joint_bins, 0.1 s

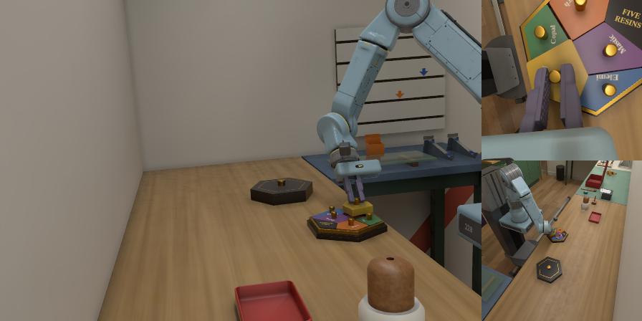R joints 42 37 17 120 20 56 22, 451 -85 62, 3 64 -77, 100 -4 0, 12. Torso joints 491. Camera 827 1020 404, -10 -97 -20, -99 12 -7

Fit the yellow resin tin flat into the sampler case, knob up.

128 129 128 129 129 127 127 1 128
